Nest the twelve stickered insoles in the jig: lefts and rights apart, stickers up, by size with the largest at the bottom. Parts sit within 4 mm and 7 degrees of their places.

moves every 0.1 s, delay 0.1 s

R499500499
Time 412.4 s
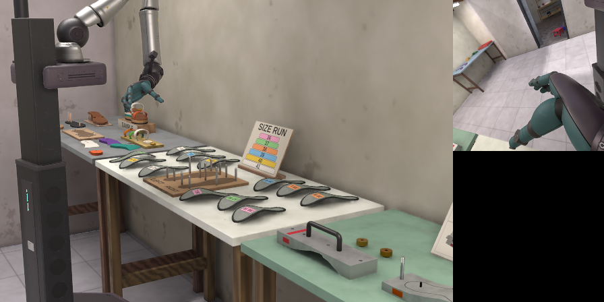C512 R429562776545545423413502451096t515488623i521606624m504606625r487607622l472604602e423456850

R499502499
R499506499e500506500
R499513499e500513500
R499520499e499521500
R499528499e501528500
R499534499e503535502
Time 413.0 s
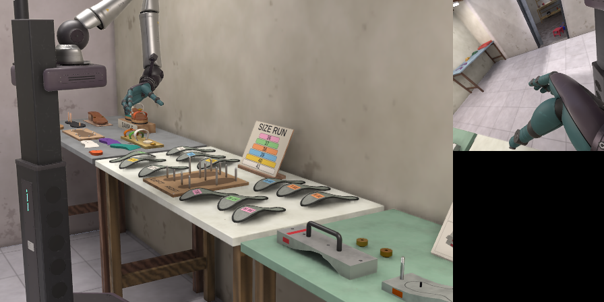C512 R429565776545545423413502451096t515488623i521606624m504606625r487607622l472604602e423459850

R499534500e503535501
R500532500e502532501
R499529500e500528500
R499528499e500528500
R499529499e500529500
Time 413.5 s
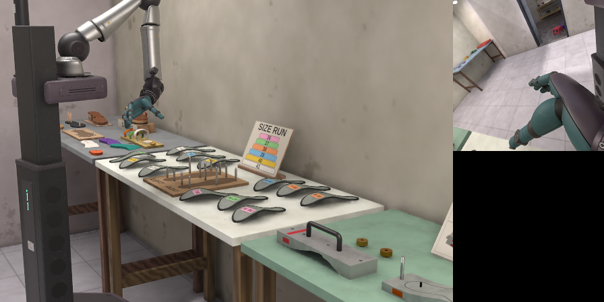C512 R429578776545545423413502451096t515488623i521606624m504606625r487607622l472604602e424472851

R499529499e500529500
R500530499e500530500
R499529499e499529500
R499529499e499530500
R499529499e499529500
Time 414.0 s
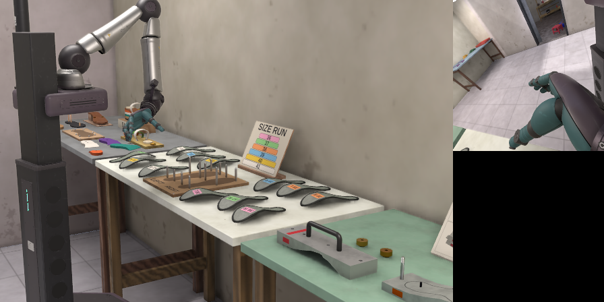C512 R429589776545545423413502451096t515488623i521606624m504606625r487607622l472604602e424483851

R499530499e500530500
R500530499e500530500
R500528500e499528499
R500524500e496524498
R499517500e496516498
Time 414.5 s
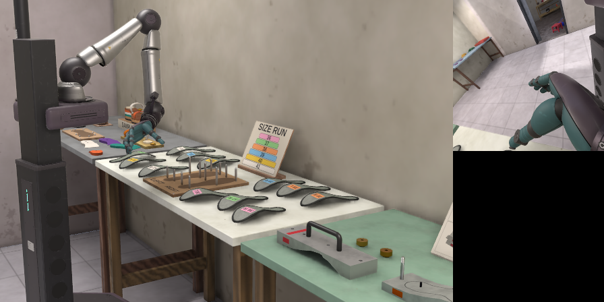C512 R429600776545545423413502451096t515488623i521606624m504606625r487607622l472604602e424495851

hold
hold
R499501499
hold
hold
hold
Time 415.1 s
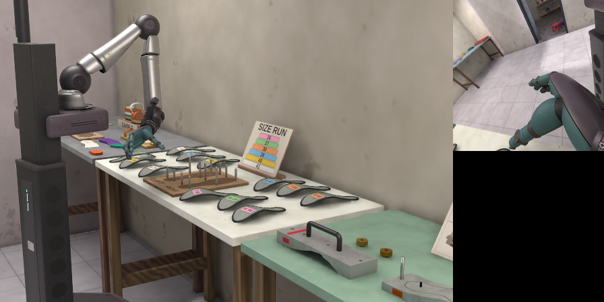C512 R429604776545545423413502451096t515488623i521606624m504606625r487607622l472604602e423499850

R500502500501500498500
R502504501503500496500
R503507503507500492500e499494494
R506510505510500488500e499490489
R508514508515501483500e497485484
R512516513519501479500e494481481
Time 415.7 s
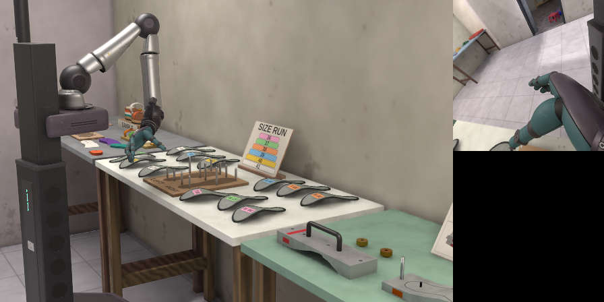C512 R430607777549546426413513452096t515488623i521606624m504606625r487607622l472604602e423497849

R517517519524502475500e490476477
R523515527530502471500e485469473
R530510535535502470500e478463469
R534501542539501470500e470458467
R536492548542500472500e462456467
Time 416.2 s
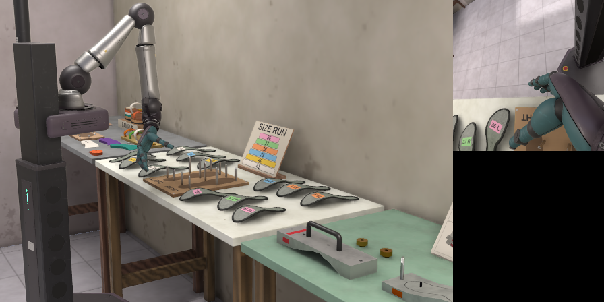C512 R439613787564550442425557466096t515488623i521606624m504606625r487607622l472604602e419488840

R533482553544499475500e455455466
R526474558545499479500
R516466561545498484500
R506460563545498489500
R497455564546499494500e434467471
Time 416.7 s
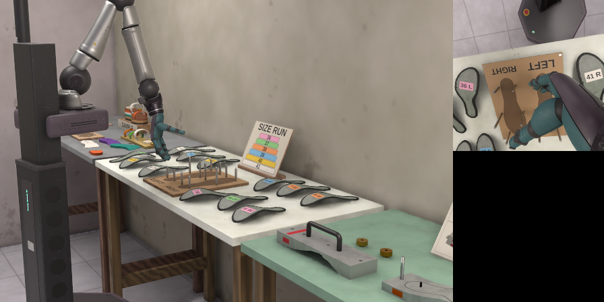C512 R451605809580553472447584509096t515488623i521606624m504606625r487607622l472604602e402472828

R490451565546501500500e434473476
R484448564544504506500e436479479
R478447559540505513500e440484482
R473446552535506518500e444488485
R468448543529505521500
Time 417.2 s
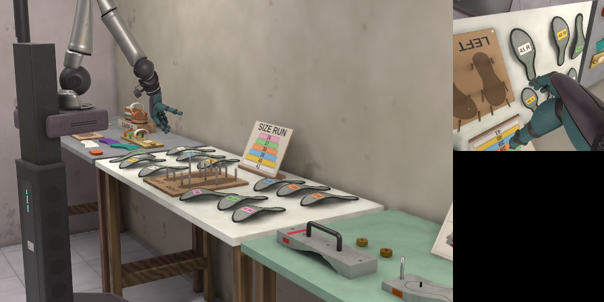C512 R446587835578563503447563556096t515488623i521606624m504606625r487607622l472604602e378461818

R464450534523505523500
R460454525518504524500
R459459518513503524500
R460463511508503523500
R463468505505502521500
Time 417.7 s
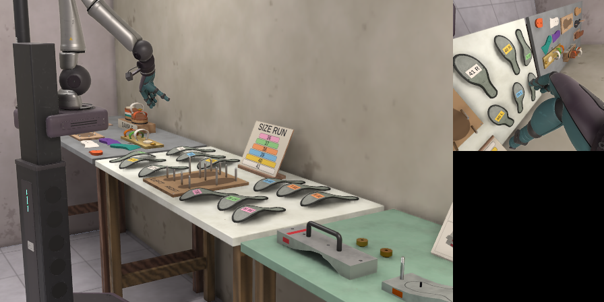C512 R431570847557580518437528573096t515488623i521606624m504606625r487607622l472604602e359459814

R467473501502502518500
R472479499500502515500
R478484498499502512500
R485489498499501509500
hold
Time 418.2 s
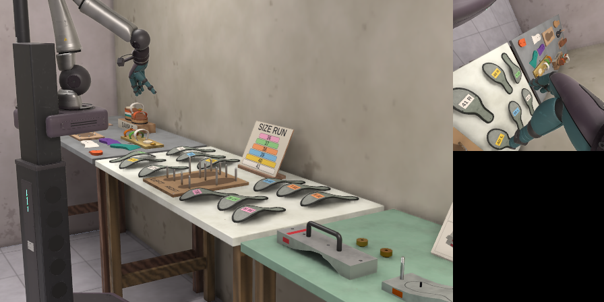C512 R419561848539590519435512575096t515488623i521606624m504606625r487607622l472604602e348460812

hold
hold
R500500499
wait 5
Ri501500500r500487501l500497502
Ri502500500m501500500r500460494l502476507
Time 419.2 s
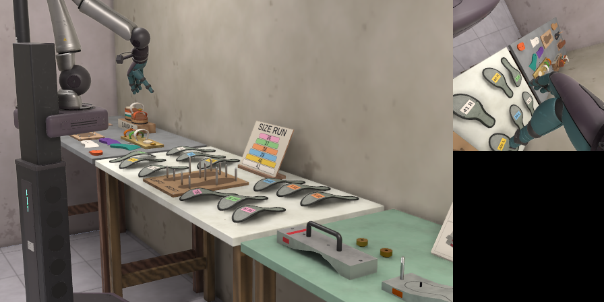C512 R417560848535592518435510575096t515488623i521606624m504606625r487607622l472604602e347460812

Ri502500500m502500500r502440468l506444494
Rm502500500r503451451l507441464
Rr502478455l504465454
Rr501496477l501493469
Rl500501487
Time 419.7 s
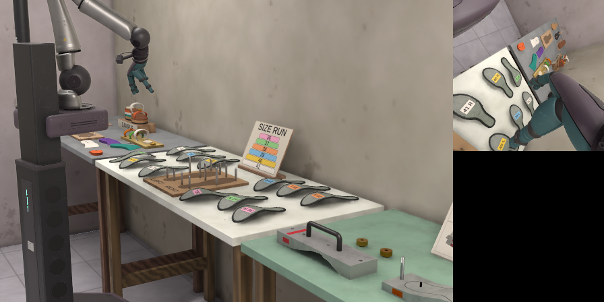C512 R417560848535592518435510575096t515488623i523606624m506606625r490540575l479538573e347460812

Rr500500498
Rr500500498 B504501493
B514503478
B527505459
B537506445
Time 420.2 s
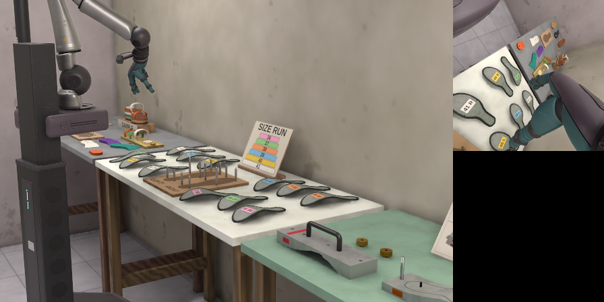C512 R419560847536592518436510577096t515488623i523606624m506606625r490540566l479539560e349460814

B540506441
B536506446
B527505459
B514503477
hold
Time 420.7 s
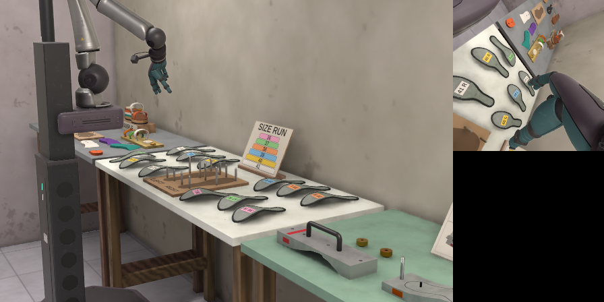C512 R438560848538592510452510587096t515488623i523606624m506606625r490540566l479539560e362460828

hold
hold
hold
hold
hold
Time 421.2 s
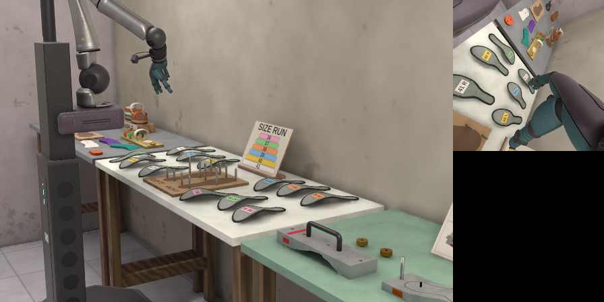C512 R439560847539592510453510587096t515488623i523606624m506606625r490540566l479539560e363460828

hold
R500508500
R500518501500499500500
R501532508500497499500
R503540515500494499500
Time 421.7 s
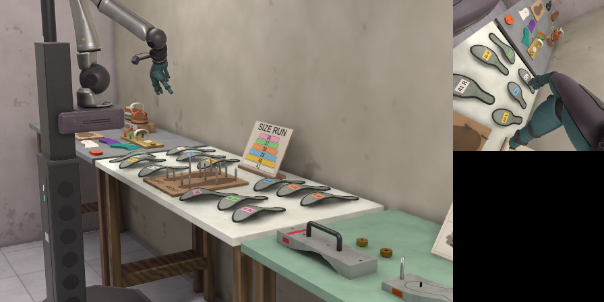C512 R439562848539592510453510587096t515488623i523606624m506606625r490540566l479539560e364460828

R504542522499492502500
R505540525498491506500t500505501i500492501m500494500
R506537524495491512500t500512501i500485501m500488500
R506536521492493517500t500513501i501486500m500488500
R506536517490495521500t500513500i501489500m500488500
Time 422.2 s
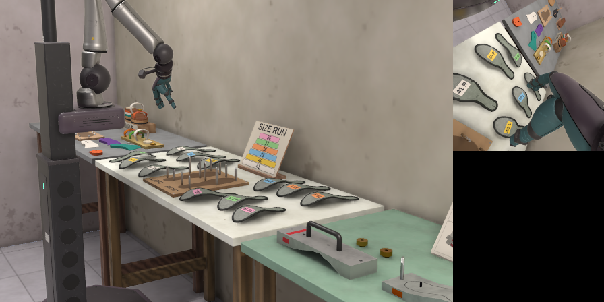C512 R440577855533594512444510582089t515494624i523596626m506600625r490540566l479539560e383460828

R506539514489496522500t500512500i500495500m500488500
R505543512489497522500t500506500i500495500m500495500
R505549510488497522500t500504500m500495500
R504557509488498521500t500505500i500497500m500498500l500500499
R504564508489498520500t499500500i500499500m500499500
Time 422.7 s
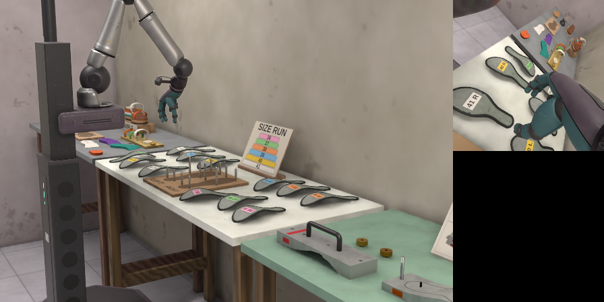C512 R441593861505600499437504578061t515509624i524584625m506586625r490540566l479539560e411467833

R502570506491499517500t499500500m500499500e573558523
R501572504493499513500t500499500e565561520
R500568503495499509500e554558514
R500561501
R499549501498500503500
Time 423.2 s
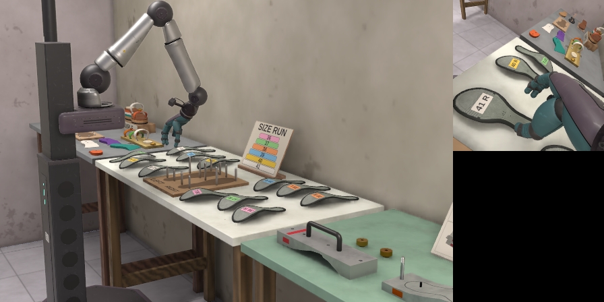C512 R442618863483598487435499576058t515510624i524583625m506583625r490540566l478539559e438488842

R499537500
R499523500
hold
hold
hold
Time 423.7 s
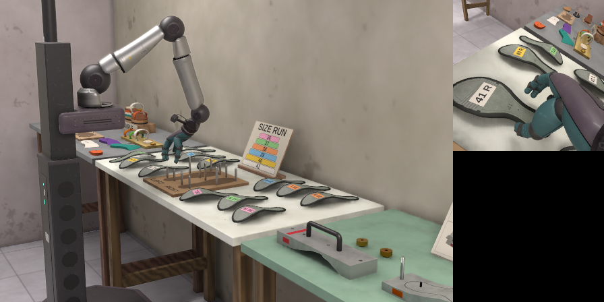C512 R442633863480597485435499576058t515510624i524583625m506583625r490540566l478539559e447500845

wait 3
R499499499
R498499499
hold
hold
R499499499
hold
hold
R499504499
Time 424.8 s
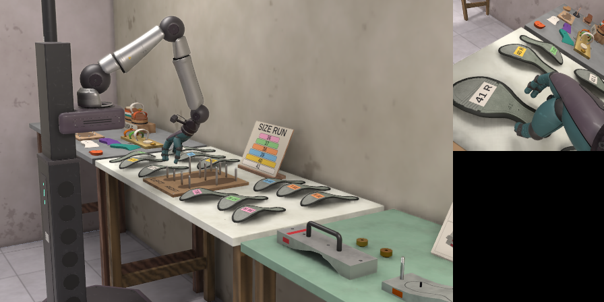C512 R442633863480597485436499576058t515510624i524583625m506583625r490540566l478539559e447500845

R499509499e504508506
R499516499e506514511
R499520499e508517512
R500517499
R499512500501499499500t500505500i500495500m500495500
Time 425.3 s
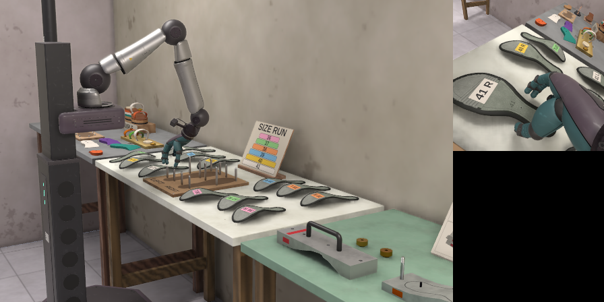C512 R442637863480597485436499576058t515510624i524583625m506583625r490540566l478539559e448504847

R499507500
R499505499t500505500i500495500m500495500
R500503499500500500500t500504500i500495500m500495500
R500501499t500499500i500499500m500495500
Rm500495500
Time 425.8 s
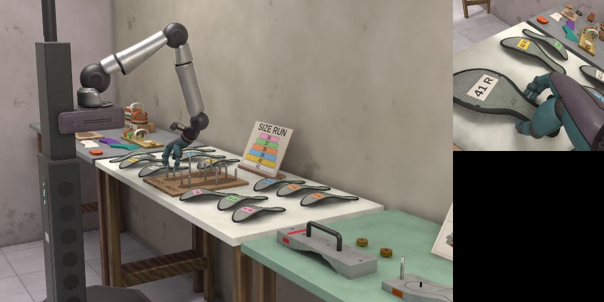C512 R442640863481597485435499576047t515515624i524578625m506576625r490540566l478539559e450507848

Ri500501500m500498500
Rt500508499i499496500m500497499
Rt501516498i499492499m500494498r500500497l501501498
R499498500t501522496i499490498m500491497
R499490500t502520496m500491497r500500497l501501497
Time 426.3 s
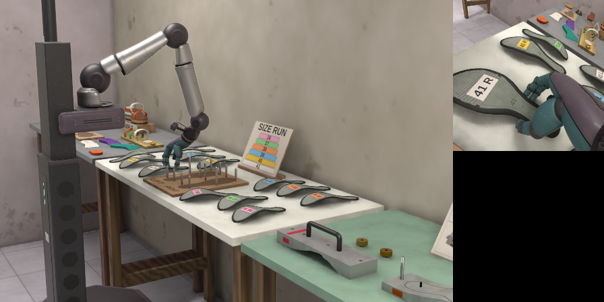C512 R442640863481597485435499576044t515516624i523576625m506573625r490540564l479539558e450507848

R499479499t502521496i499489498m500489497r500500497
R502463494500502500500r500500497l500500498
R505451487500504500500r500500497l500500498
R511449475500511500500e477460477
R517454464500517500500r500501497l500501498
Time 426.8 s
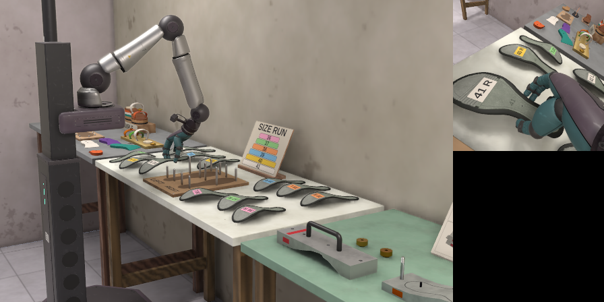C512 R443630861481597486437499577043t515517624i523576625m507573625r490540560l479540554e446499847

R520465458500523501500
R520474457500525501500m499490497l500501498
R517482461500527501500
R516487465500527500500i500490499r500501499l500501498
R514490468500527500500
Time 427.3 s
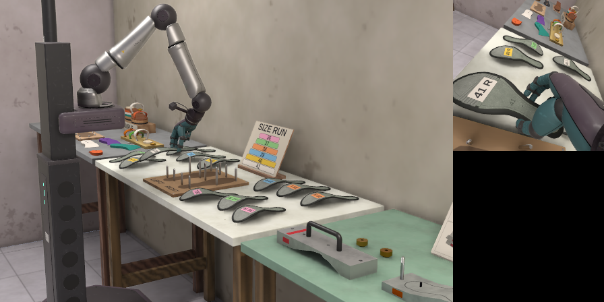C512 R450618846477597492463498593038t515520624i523573625m506571624r490541557l478541552e440489835

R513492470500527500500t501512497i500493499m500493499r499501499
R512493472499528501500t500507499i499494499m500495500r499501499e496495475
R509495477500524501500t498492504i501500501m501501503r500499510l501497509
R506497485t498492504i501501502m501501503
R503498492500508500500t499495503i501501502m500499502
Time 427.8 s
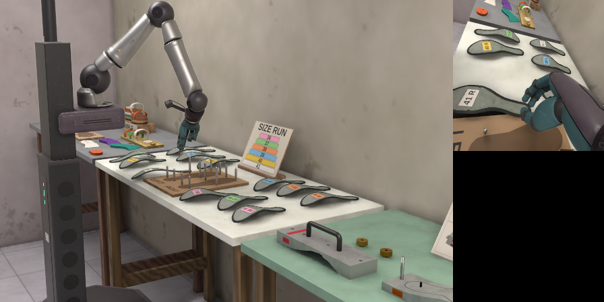C512 R455615836475597501497499600012t516535623i523563624m506561624r490540562l479539556e439487825

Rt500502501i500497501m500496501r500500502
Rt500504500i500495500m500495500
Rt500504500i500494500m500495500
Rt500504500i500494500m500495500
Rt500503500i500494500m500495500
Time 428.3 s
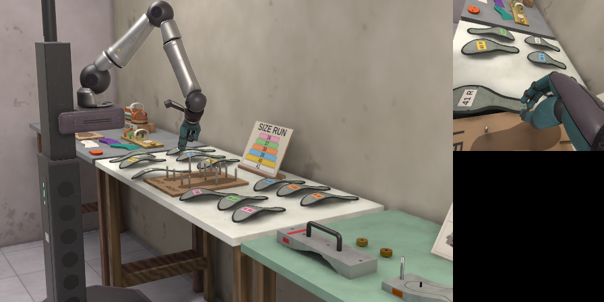C512 R455615835475597502501499600006t515536624i524558626m506556625r490540566l479539560e439487824

Rt500504500i500494500m500496500
R498499500t500493500i500505500m500510500
R497494501500498500500t500480500i501523500m500523500
R493492504499496499500t500472500i501525500m500527500
R487497508497490498500i499517500m500520500
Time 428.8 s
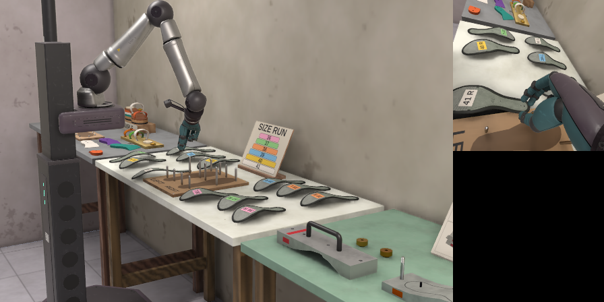C512 R455614835475597501501499600027t515526625i525568626m506568626r490540566l479539560e438486824

R479507513494485497500i499510499
R473521517493481496500
R471532518493479496500t500499500
R473539516494481496500
R478540513495484497500
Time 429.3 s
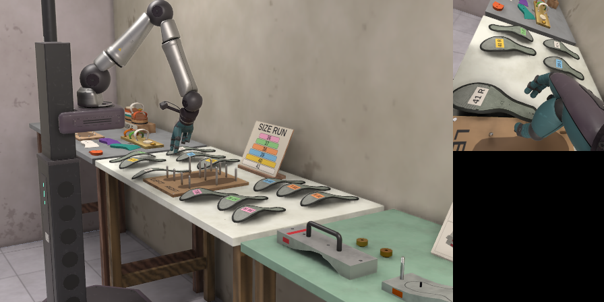C512 R447619840480597490480506598058t515510624i524583625m506583626r490540566l479539560e438486830

R485534509496489497500e517520507
R490525505e513516502
R495515502
hold
hold
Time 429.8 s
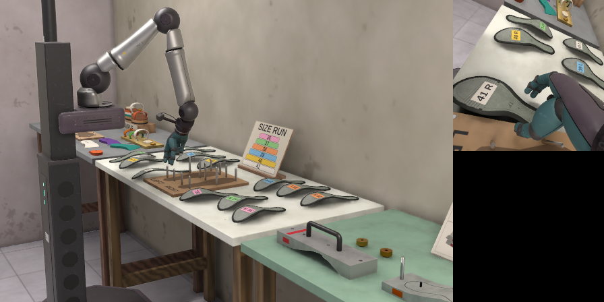C512 R443631843484597483469511594058t515510624i524583625m506583626r490540566l479539560e443493833

R499500500
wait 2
R499500500
R499502500
R499505500500499500500
R500506501
R500507501
